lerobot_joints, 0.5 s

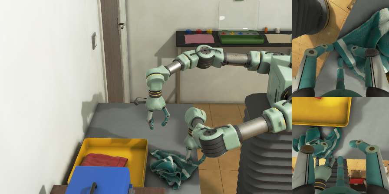R joints 100 0 -115 47 -93 94 -50, 627 -19 967, 0 0 -100, -43 -90 0, 53, tips 0 -35 147, 30 18 147, -30 17 147. L joints 74 22 -95 103 -138 99 112, 444 59 816, 1 0 -100, 51 86 0, 42, tips 0 29 146, 25 -15 146, -26 -15 147. Torso joints 374. Base. Camera 486 1537 1891, 11 -89 -45, -99 -11 -2
{"right_j1.pos": 99.8, "right_j2.pos": -0.3, "right_j3.pos": -115.5, "right_j4.pos": 47.3, "right_j5.pos": -93.2, "right_j6.pos": 93.9, "right_j7.pos": -50.0, "right_grip.pos": 38, "right_thumb_x.pos": 0.0, "right_thumb_y.pos": -34.5, "right_thumb_z.pos": 146.8, "right_index_x.pos": 30.3, "right_index_y.pos": 17.8, "right_index_z.pos": 146.6, "right_middle_x.pos": -29.8, "right_middle_y.pos": 17.4, "right_middle_z.pos": 146.8, "left_j1.pos": 74.0, "left_j2.pos": 22.3, "left_j3.pos": -95.3, "left_j4.pos": 103.4, "left_j5.pos": -138.4, "left_j6.pos": 99.2, "left_j7.pos": 111.8, "left_grip.pos": 30, "left_thumb_x.pos": 0.0, "left_thumb_y.pos": 29.0, "left_thumb_z.pos": 146.2, "left_index_x.pos": 25.0, "left_index_y.pos": -14.6, "left_index_z.pos": 146.5, "left_middle_x.pos": -25.6, "left_middle_y.pos": -14.6, "left_middle_z.pos": 146.5, "t1.pos": 374.4, "forward.pos": 0.0, "left.pos": 0.0, "turn_left.pos": 0.0}

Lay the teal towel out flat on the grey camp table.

{"right_j1.pos": 99.8, "right_j2.pos": -0.4, "right_j3.pos": -115.5, "right_j4.pos": 47.0, "right_j5.pos": -93.2, "right_j6.pos": 93.9, "right_j7.pos": -50.2, "right_grip.pos": 38, "right_thumb_x.pos": 0.0, "right_thumb_y.pos": -34.3, "right_thumb_z.pos": 146.6, "right_index_x.pos": 30.6, "right_index_y.pos": 18.0, "right_index_z.pos": 146.6, "right_middle_x.pos": -29.2, "right_middle_y.pos": 17.1, "right_middle_z.pos": 146.6, "left_j1.pos": 73.7, "left_j2.pos": 22.3, "left_j3.pos": -95.4, "left_j4.pos": 103.2, "left_j5.pos": -138.5, "left_j6.pos": 98.9, "left_j7.pos": 111.7, "left_grip.pos": 23, "left_thumb_x.pos": 0.0, "left_thumb_y.pos": 24.6, "left_thumb_z.pos": 146.2, "left_index_x.pos": 21.0, "left_index_y.pos": -12.6, "left_index_z.pos": 146.5, "left_middle_x.pos": -21.6, "left_middle_y.pos": -12.6, "left_middle_z.pos": 146.5, "t1.pos": 374.2, "forward.pos": -0.1, "left.pos": -0.1, "turn_left.pos": 0.0}
